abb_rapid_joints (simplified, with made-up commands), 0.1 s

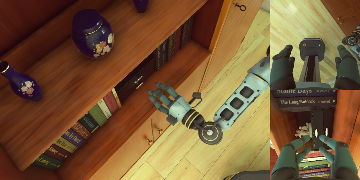R joints 6 57 -47 108 -43 -87 -68, 481 -436 611, 70 -71 -9, -3 9 -100, 22, tips 19 -19 131, 19 19 131, -19 19 131, -19 -19 131. L joints 106 10 -82 100 -72 98 3, 345 -48 826, 0 0 -100, 0 -100 0, 112, tips 19 66 131, 19 -66 131, -19 -66 131, -19 66 131. Torso joints 431. Camera 486 -103 1278, 9 -46 -88, -99 1 -10
T_ROB_R: MoveAbsJ [6.2,56.7,-47.1,107.9,-42.7,-86.6,-67.8], v10, fine, tool0;
T_ROB_R: g_MoveTo 22.1;
T_ROB_R: Set_thumb [18.6,-19.2,131.1];
T_ROB_R: Set_index [18.6,19.1,131.1];
T_ROB_R: Set_middle [-18.6,19.1,131.1];
T_ROB_R: Set_ring [-18.6,-19.1,131.1];
T_ROB_L: MoveAbsJ [106.2,9.6,-81.8,100.4,-72.2,97.6,3.2], v10, fine, tool0;
T_ROB_L: g_MoveTo 111.7;
T_ROB_L: Set_thumb [18.6,66.1,131.0];
T_ROB_L: Set_index [18.6,-66.1,131.1];
T_ROB_L: Set_middle [-18.6,-66.1,131.1];
T_ROB_L: Set_ring [-18.6,66.1,131.0];
Set_torso [430.7];

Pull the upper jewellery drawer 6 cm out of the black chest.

T_ROB_R: MoveAbsJ [7.6,53.8,-49.6,101.9,-49.1,-85.8,-66.5], v300, fine, tool0;
T_ROB_R: g_MoveTo 22.0;
T_ROB_R: Set_thumb [18.6,-18.6,131.2];
T_ROB_R: Set_index [18.6,18.9,131.4];
T_ROB_R: Set_middle [-18.6,18.9,131.4];
T_ROB_R: Set_ring [-18.6,-19.0,131.4];
